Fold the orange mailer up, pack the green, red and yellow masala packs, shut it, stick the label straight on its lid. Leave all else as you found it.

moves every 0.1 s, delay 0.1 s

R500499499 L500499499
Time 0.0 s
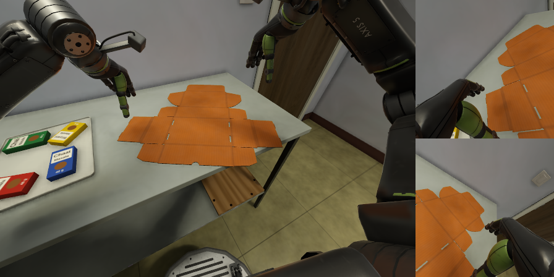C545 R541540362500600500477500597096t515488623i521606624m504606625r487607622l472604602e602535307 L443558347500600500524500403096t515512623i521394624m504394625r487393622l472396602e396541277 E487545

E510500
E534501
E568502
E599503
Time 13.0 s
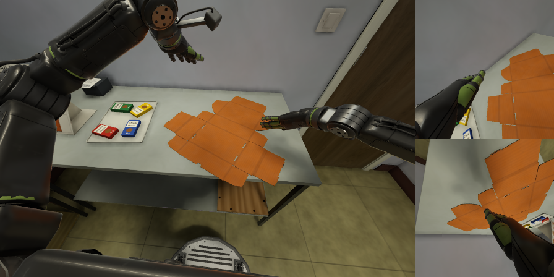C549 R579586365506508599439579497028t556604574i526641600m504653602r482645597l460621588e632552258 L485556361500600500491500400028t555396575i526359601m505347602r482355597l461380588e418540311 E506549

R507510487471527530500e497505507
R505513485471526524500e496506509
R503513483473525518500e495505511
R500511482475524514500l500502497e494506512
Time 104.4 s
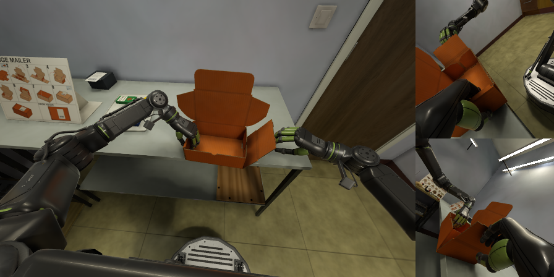C549 R562603333434567535441426531024t515528624i521566625m504566625r487567621l472569609e626591238 L482623347500600493403502525005t517462623i521441625m504442625r488442621l473444609e411579303 E506549

R476491500500496499500
R481494500500497499500
R487497499500498499500t500497500
R493498499
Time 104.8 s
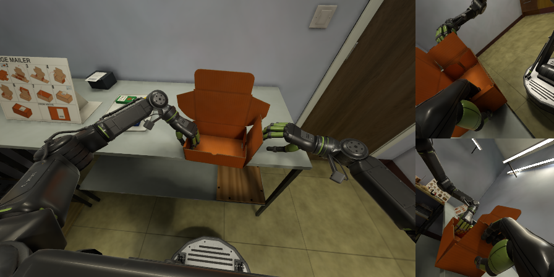C549 R554601333434568532438427529037t515521624i521573625m504573625r487574621l472576609e625592243 L482623347500600493403502525005t517462623i521441625m504442625r488442621l473444609e411579303 E506549

R497499499
hold
hold
R496499499499499500500t500495500i500505500m500505500r500505500l500505500
R491500500499497500500
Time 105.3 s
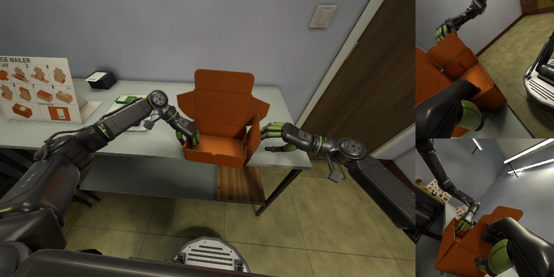C549 R553601333434568531438427529039t515520625i521574625m504574625r487575621l472577609e624592243 L482623347500600493403502525005t517462623i521441625m504442625r488442621l473444609e411579303 E506549

R485501501500496499500 Lt501493498i500503499m500501499
R481503501500495498500t500496500i500505500m500504500r500504500l500504500
R479505500499495498500t500494500i500508500m500506500r500506500l500506500
R479506500498495497500i500508500m500505500l501504500
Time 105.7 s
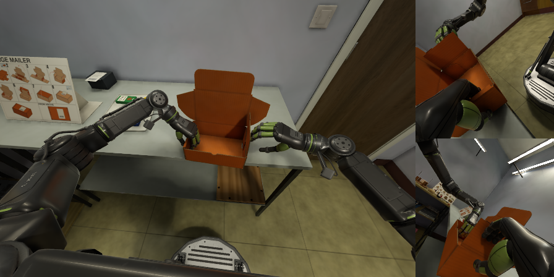C549 R547602334433569526435428525049t515515625i521579625m504579625r487580621l472582609e622594247 L482623347500600493403502525005t517461623i521441625m504441625r488442621l473444609e411579303 E506549

R481507501498495496500i500507500l501502500
R483508502499495495500t501498500i501507500m500502500r500502500l500501500
R486509502498495493500e495496517 Lt501493498
R488508502498494492500t501500500i501503500m500499500r500499500l499500500e496493518
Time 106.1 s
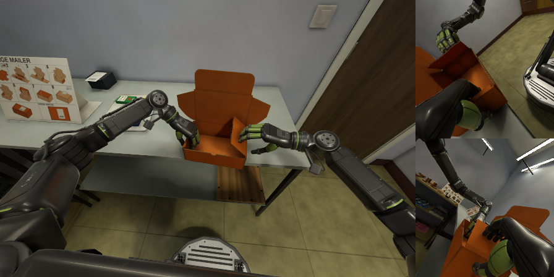C549 R539606334436574519429433522059t515510625i521586625m504584625r487584621l472586609e619595254 L482623347500600493403502525006t517462623i521441625m504441625r488442621l473444609e411579303 E506549

R491508503498494491500t500501500i500499500l500499500 Lm500502500
R492508502498494490500i500496500
R494507502497495488500i500496500 Ll499500500
R495506501497496487500t500504500i500495500m500496501r500495500l500496500
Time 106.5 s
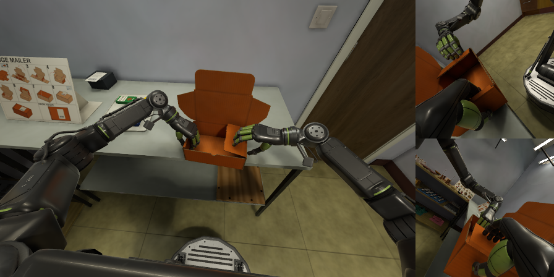C549 R536610335446583511419444517058t515511625i521585625m504582625r487583621l472585609e617592262 L482624347500600493403502525005t517462623i521441625m503441625r488442621l473444609e411579303 E506549

R496505501497497486500t500504500i500495500
R497505500497499485500i500495500m500501500
R497506500498500485500t500506500m500500499r500497500l500497500
R498506499498500485500
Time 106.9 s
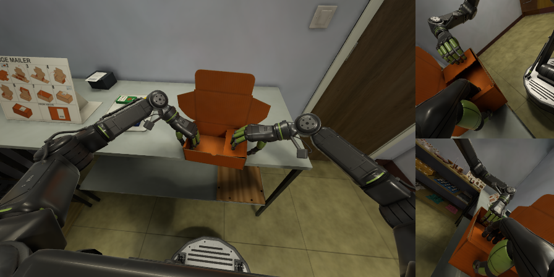C549 R535614336467594505407467516050t515515625i521579625m504581625r487578621l472581609e616586270 L482624347500600493403502525005t517462623i521441625m503441625r488442621l472443610e412579303 E506549

R498506500498500487500t500506499i499497500m500496500r500496500l500496500
R499508500498500488500t500505499i500496500m500495500r500496500l500496500
R499510499498500488500t500505499r500496500l500496500
R499510499498500489500i500496500m500496501r500496500l500496500
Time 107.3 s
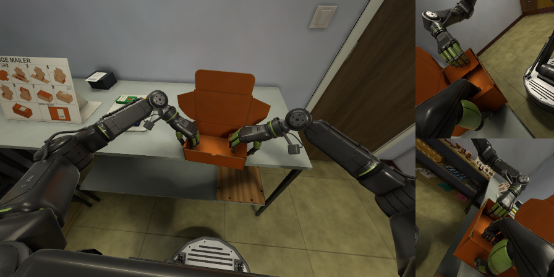C549 R536616336483599502403483517041t516521624i521577625m504577625r487575621l472577609e614583274 L482624347500600493403502525005t517462623i521441625m503441625r488442622l472443610e412579303 E506549

R499511499498500489500t500504500m500497500 Lt502493498l501500500
R499511499498500490500t500504500i500496500m500497500r500497500l500497500
R499510499499500492500t500504500m500497500
R500508499499500494500t500505499i500496500m500497500r500497500l501497500
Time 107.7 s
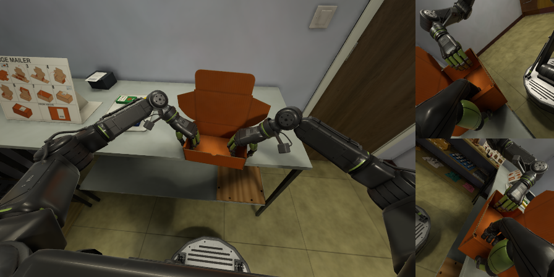C549 R536621336500600500401500517035t516523624i521573625m504573625r487571621l472572609e611581279 L482624347500600493403502525005t518461623i521441625m503441625r488442622l473443610e412579303 E506549

R501505499500500498500t500507499i500496500m500497500
R501502499501500503500t500508499i500495500m500497500r500497500l500497500e503500497
R502501498501500507500t500509498i500495499m500497499
R503500498501500509500t501510498i499495499m500496500r500497500l500497500
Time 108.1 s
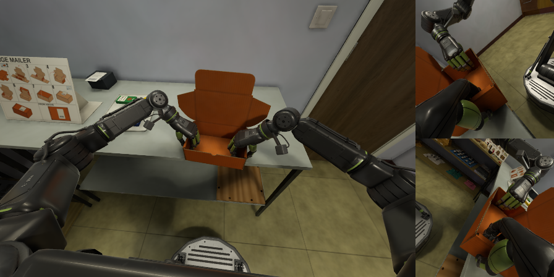C549 R537623335500600500401500517029t515526624i521570625m504571625r487568621l472570609e611581279 L482624347500600493403502525005t518461623i521441625m503441625r488442622l473443610e412579303 E506549

R503500498501500509500t501511498i499494499m500496500r500497500
R503499499502500508500t501510498i500494499m500496500r500497500
R503499499502500507500t501511498i500493499m500496499l500498500
R503499499501500507500t501512497i500491498m500494498r501496499l500497500
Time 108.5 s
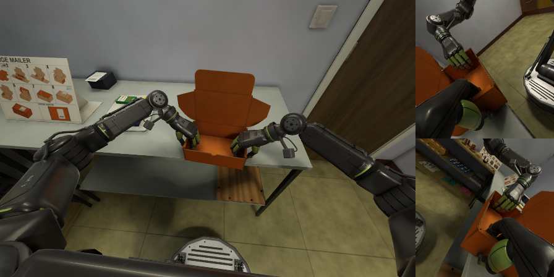C549 R538623335487599502402487517023t515530623i521568625m504568625r487567622l472567609e614584274 L482624347500600493403502525005t518461623i521441625m503441625r488442622l473443610e411579303 E506549

R504499499501500507500t501513497
R503499498501500508500t501514496i500490497m500493498r501495499
R503497498502500508500t502514496i500489497l500499500
R503497499502500508500t502515496i499488497m501492498r500495498l500498499
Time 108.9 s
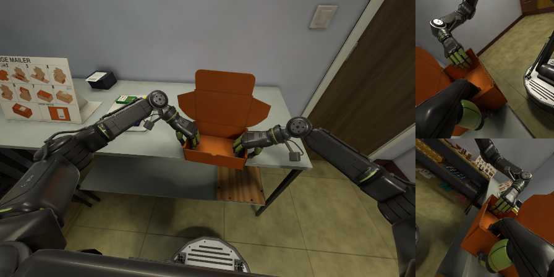C549 R538623335477597503404477516020t515532623i521567625m504567625r488567622l472565609e615585271 L482624347500600493403502525005t518461623i521441625m503441625r488442622l473443610e412579303 E506549

R502496499501500506500t502516495i499487497r500494498 Lt501492497i500504499m501503498l500502499
R501497500501501504500t502517494i499487496m501492497
Rt502519494i500487496m500492497r500496499
R500498499t502519493r500496499l501498500
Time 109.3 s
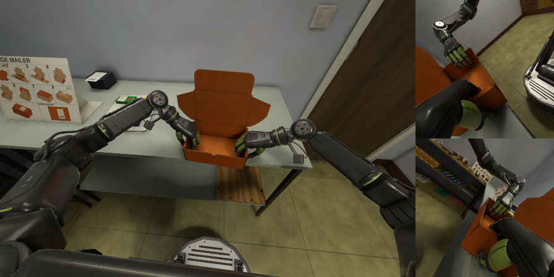C549 R539622335470595505406470516015t516534623i521564625m504564625r488564621l472565609e616587268 L482624347500600493403502525005t518461623i521441625m504441625r488442622l473444609e411579303 E506549

R499498499500500501500t502520493 Lm500503499r499501500l499500500
R499498499t502521492i499488496m500493497r500496499
Rt502522492i499487496l500498500
Rt503523491i499487496m500493498r500496499
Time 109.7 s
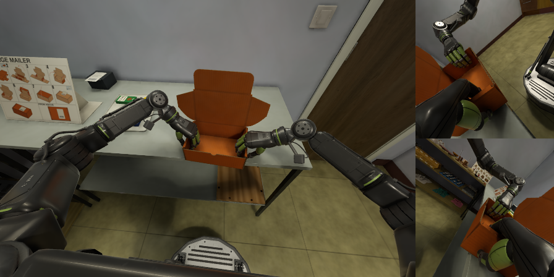C549 R539622335470595505406470516011t515536623i521562624m504562624r487562621l473564609e616587268 L482624347500600493403502525005t518461623i521441625m504442625r487442622l472444609e411579303 E506549

Rt503524490i499486495m501492497r501496499l500498500 Ll501501500
Rt503525489i499486495r501496499l501497500
Rt503526488i500486495m501492497
Rr500497499l500497499
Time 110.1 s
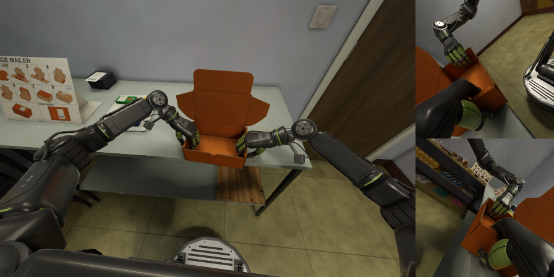C549 R539622335470595505406470516007t515537623i520559624m505559624r488560621l473563609e616587268 L482624347500600493403502525005t518462623i521441625m504442625r487442622l473444609e411579303 E506549

Rm500494498r500497499l500497499
hold
hold
Rt504525489m500496498
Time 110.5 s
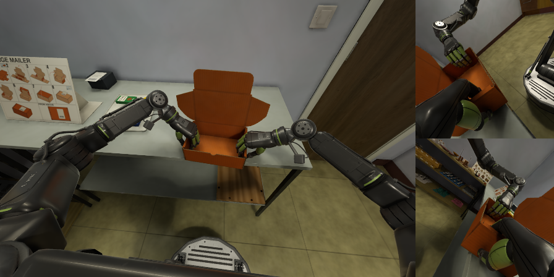C549 R539622335470595505406470516005t516538622i522557624m504558624r488559620l473561609e616587268 L482624347500600493403502525005t518462623i521441625m504442625r487442622l473444609e411579303 E506549

Rt503521491i499492497m500497499
R498499500497500499500t502516494i499494498m500498499r500499500
R498499501492499497500t502512496i499496499m500499500l500499500
R497500502487499494500t501509497i499498499m499500500r500500501 Lr501502499
R497502502483498492500t501508498i500498499
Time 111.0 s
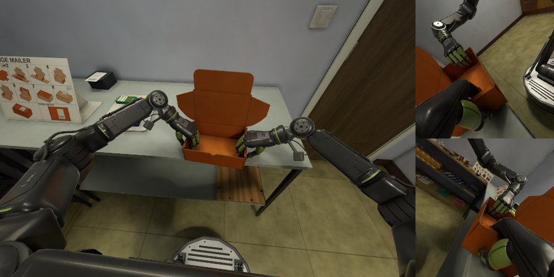C549 R539622335474596497405475517006t516537623i521558624m504558624r488559620l473561609e614586273 L481624347500600493403502525005t518462623i521441625m504442625r487442622l473444609e411579303 E506549

R496502503482497491500t501506498l500501500
R496503502483497491500t502507499i500497500m501498500 Lr500501500
R497503501486498494500
R498504500489499497500t501507499
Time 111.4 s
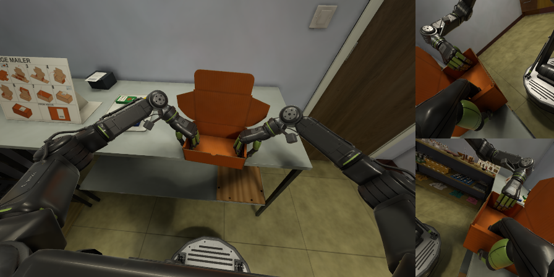C549 R539623335485596474402490517006t516537623i521558624m504558624r488559621l473561609e607583281 L482624347500600493403502525005t518462623i521441625m504442625r488443621l473444609e411579302 E506549

R498505499493499498500t501507498i500498500l500501501
R499505499497499499500t501506498
Ri500499500m499500500
Rt500506498i500499499l500499500
